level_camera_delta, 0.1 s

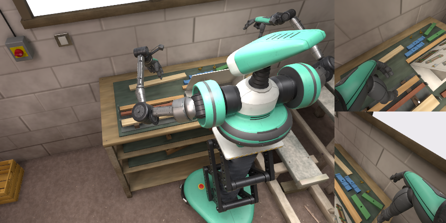R 478 790 1272, -30 95 9, -58 -25 78, 96, tips 15 -12 123, 24 105 124, 6 106 125, -10 40 66, -21 39 60. L -74 913 1064, 39 88 -28, 2 -32 -95, 41, tips 14 -19 124, 24 -74 125, 7 -75 125, -10 -41 66, -21 -39 59. Base. Camera 1141, -3 76 65, 100 4 0

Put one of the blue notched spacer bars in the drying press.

R500500500500500500500t500500500i499500500r500500500l500500500 L524449522489509493499t500500500i500500500m500500500r500500500l500500500 B500500500
